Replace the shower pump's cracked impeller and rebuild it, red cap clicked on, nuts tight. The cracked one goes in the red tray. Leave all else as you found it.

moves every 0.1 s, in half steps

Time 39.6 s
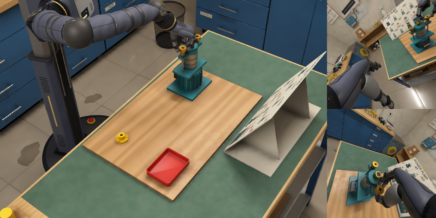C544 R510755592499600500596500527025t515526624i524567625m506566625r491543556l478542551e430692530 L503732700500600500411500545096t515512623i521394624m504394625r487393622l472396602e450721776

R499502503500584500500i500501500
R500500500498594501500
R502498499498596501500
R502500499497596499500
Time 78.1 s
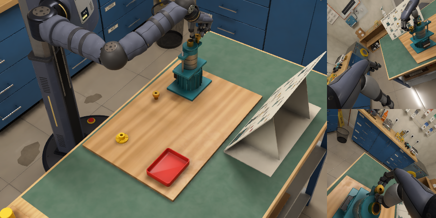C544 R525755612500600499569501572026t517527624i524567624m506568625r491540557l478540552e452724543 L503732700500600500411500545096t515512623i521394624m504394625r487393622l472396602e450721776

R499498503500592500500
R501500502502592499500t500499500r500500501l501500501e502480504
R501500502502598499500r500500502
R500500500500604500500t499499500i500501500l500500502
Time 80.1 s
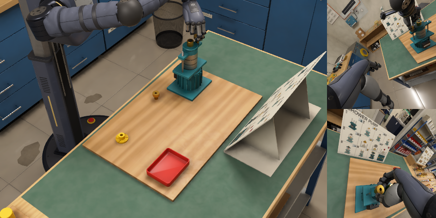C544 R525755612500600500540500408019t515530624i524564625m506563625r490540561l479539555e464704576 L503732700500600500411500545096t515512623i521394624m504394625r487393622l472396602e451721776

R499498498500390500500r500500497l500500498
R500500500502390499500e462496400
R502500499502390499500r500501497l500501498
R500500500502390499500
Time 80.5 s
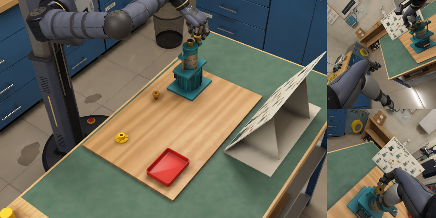C544 R525755612500600500595500468019t515529624i524564625m506563625r490541558l479540553e457703556 L503732700500600500411500545096t515512623i521394624m504394625r487393622l472396602e451721776

R500500500502390499500e459526420
R500500500502396499500t501516495r499501499l500501499
R500500500502404499500e477524460
R500500500500410500500
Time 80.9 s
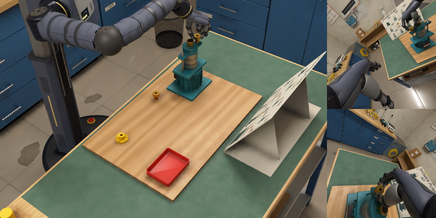C544 R525755612500600499591500542019t515530624i524564625m506563625r490541557l478541552e450709542 L503732700500600500411500545096t515512623i521394624m504394625r487393622l472396602e451721776

R501500502500414500500t500516495r500501499l500501499
R501498502503414501500
R501498502502410499500e527566527
R501498502500406500500e539576550 Le502502499
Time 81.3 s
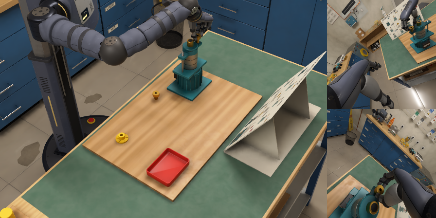C544 R525755612500600500545500589019t515529624i524564625m506563625r490542556l478542551e452720544 L503732700500600500411500545096t515512623i521394624m504394625r487393622l472396602e451721776

R500500500500414500500t501510498i499494499m500497499
R500500500500440500500t500502500i500499500m500499500
R498500501499484498500t500499500i500501500m500501500
R500500500497542499500t499498500i500503500m500503500
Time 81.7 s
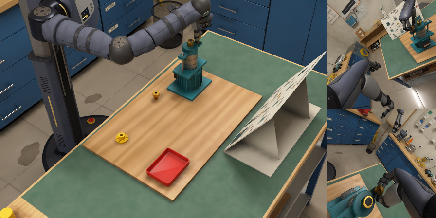C544 R525755612500600500519500598023t515526624i524565626m506564625r490542556l478542551e458726552 L503732701500600500411500545096t515512623i521394624m504394625r487393622l472396602e451721776

R499500498498584501500t500498500i500504500m500504500
R497500499500594500500
R498500501500594500500
R499500503500592500500m500502500r500498502l500499501
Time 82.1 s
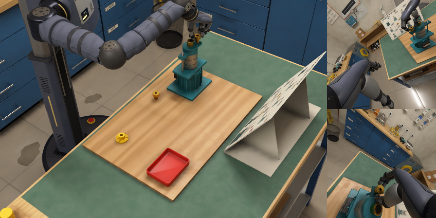C544 R525755612500600499578501563028t515525624i524568626m506567625r490542556l478542551e452723542 L503732700500600500411500545096t515512623i521394624m504394625r487393622l472396602e451721776

R501498502500592500500r500497503
R500500500500596500500r500499506l501498505
R500500500500602500500l501499504
R500500500500608500500r500500503l501498504
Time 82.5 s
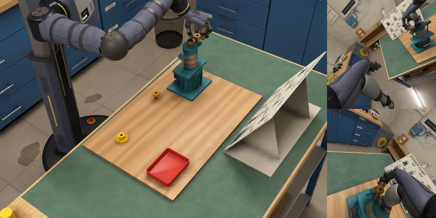C544 R525755612500600500600500494029t515525625i524568626m506569625r490540562l479540555e453716545 L503732700500600500411500545096t515512623i521394624m504394625r487393622l472396602e451721776

R501498502500610500500r500500502l501499503
R501500502498612501500r500500502
R501500502498612501500r500500502l500500502e539466597
R498502501499610503500r500500502e530438606
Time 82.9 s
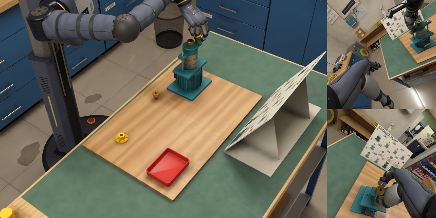C544 R526755612500600501563500422029t515525625i524568626m506569625r490540565l479539558e462711563 L503732700500600500411500545096t515512623i521394624m504394625r487393622l472396602e451721776

R497500499499612503500r500500502l500500501e520442609
R497496499498598501500t500506500i500494500m500495500l500500501
R498496501498562501500
R500500500498514501500t500505500m500495500
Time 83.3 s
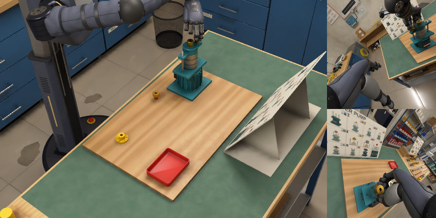C544 R525755612500600500509500400022t515528625i524565626m506566626r490540566l479539559e465705581 L503732701500600500411500545096t515512623i521394624m504394625r487393622l472396602e451721776

R499500498500452500500t501504499i500497499m500499499e488482459
R499500498500408500500t502510497i499495498m500496498r500500497l501501498
R497500499500392500500t501517494i499493497m500493496
R499500498501388502500m500494498r500500497l501501497e464492399
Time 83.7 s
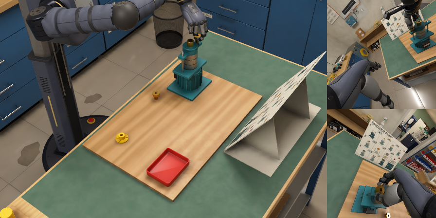C544 R525755613500600500569500427019t517530624i524563625m506565624r490540564l479539557e462702568 L503732701500600500411500545096t515512623i521394624m504394625r487393622l472396602e450721776

R498498496501388502500t499516495i499492498m500493498r500500497
R498498496502388499500r500500497l500500498
R499498498502388499500t498516495r500500497l500500498e459526415
R501498497502392499500r500500497l500500498
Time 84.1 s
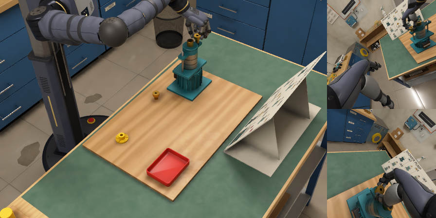C544 R525755613499600499600501502019t516530624i524563625m506565625r490540560l479540555e453705548 L503732700500600500411500545096t515512623i521394624m504394625r487393622l472396602e450721776

R501498497502402499500
R501500497502408499500r500501497l500501498
R503500496502412499500
R503498496502414499500
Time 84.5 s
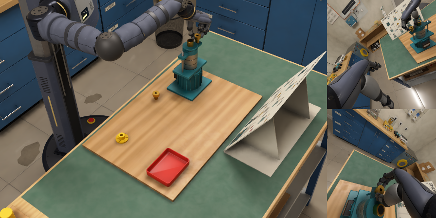C544 R525755612500600499576501565019t516530624i524563625m506565625r490541557l479541552e450714541 L503732700500600500411500545096t515512623i521394624m504394625r487393622l472396602e450721776

R504498498502412499500m500492497r500501499l500501499e518554518
R504498498502406499500e533564542
R504500498502406499500t499512497i499495499m500494498
R503500501503432501500t500504499i500498499m500498499
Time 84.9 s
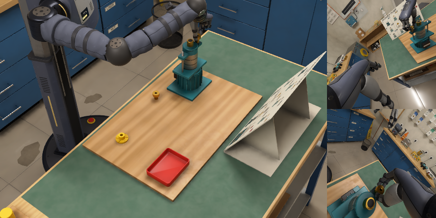C544 R525755612500600500520500598019t516529624i524563625m506564625r490542557l478542552e456724549 L503732700500600500411500545096t515512623i521394624m504394625r487393622l472396602e450721776

R503500501501468502500t500499500i500501500m500501500r500499500l500499501
R502500499500524500500t499499500i500502500m500503500
R502500499500574500500t499498499i500504500m500504500
R499500498500594500500
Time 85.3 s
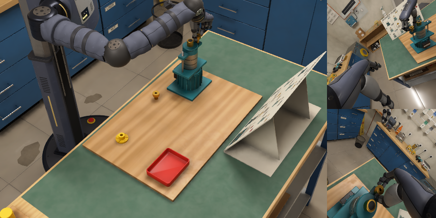C544 R525755612500600499547501588025t516527624i524566625m506568625r490541557l478541552e455725547 L503732700500600500411500545096t515512623i521394624m504394625r487393622l472396602e451721776

R498498501500594500500t499498500
R499498503500592500500t500499500
R499500503500592500500i500501500r500500502l501500501
R501500502502594499500t499500500l500500502
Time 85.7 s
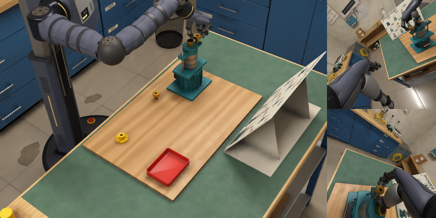C544 R525755612500600499593501538028t516526624i524568625m506568625r491541558l478541553e451718542 L503732700500600500411500545096t515512623i521394624m504394625r487393622l472396602e450721776

R500500500502598499500i499501500r500500505l501498503
R500500500500602500500l500499505
R500500500498608501500
R501498502498610501500r500500502
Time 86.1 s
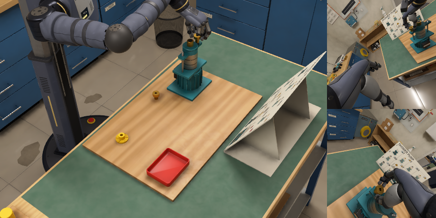C544 R525755612500600500592500462028t515525624i523568625m506568625r491541562l478539558e457713551 L503732700500600500411500545096t515512623i521394624m504394625r487393622l472396602e451721776

R501500502498610501500r500500502l501500502e541482594
R501502502499612503500e535464603
R498500501499612503500r499500502e524446609
R497498499498608501500t500502500i500497500m500498500r499500502e517464604
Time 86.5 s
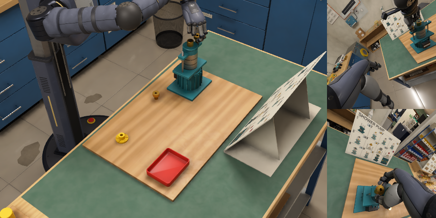C544 R525755612500600500534500406028t515525624i523568625m506568625r490540565l479539559e464705572 L503732700500600500411500545096t515512623i521394624m504394625r487393622l472396602e450721776

R498496501500578500500t500504500i500496500m500496500r500500502
R498498501500542500500i500496500
R499500498500518500500t500503500i501500500m500496500
Rt500501500i500499500m500499500
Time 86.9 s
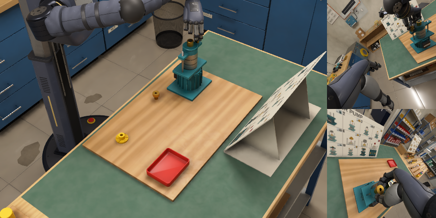C544 R525755612501600500505500400023t515527624i524566625m506565625r490540566l479539560e466705582 L503732700500600500411500545096t515512623i521394624m504394625r487393622l472396602e450721776

Rt501509498i499496499m500498499r500500498l500500498
Rt502515496i499493498m500495498r500500497
R500500500499494503500t501511497i499495498m500496498l501500497
R501500497501458502500t501511497i499493498m500495498r500500497
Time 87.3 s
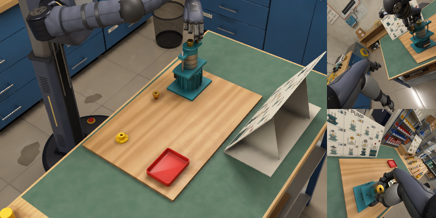C544 R525755613499600500510500401020t515530624i524565625m506565625r490540563l479539557e466705583 L503732701500600500411500545096t515512623i521394624m504394625r487393622l472396602e450721776

R501500497500416500500t501511497r500500497l501500498
R499500498502394499500t502512497l500500498e472478406
R501500497502390499500t502514496i499492498m500494498r500500497l500500498
R502500499500390500500t501515496l500500498
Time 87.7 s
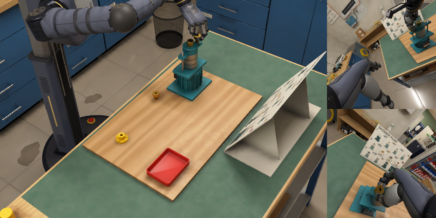C544 R525755612500600500578500437020t516529624i523564625m506563624r491540560l479539554e460702564 L503732700500600500411500545096t515512623i521394624m504394625r487393622l472396602e450721776

R500500500500390500500t501517495r500500497l500501498e459510406
R500500500502390499500i499492498l500501498
R500500500502390499500t501516495r499501498l500501498
R500500500503398501500e470524446
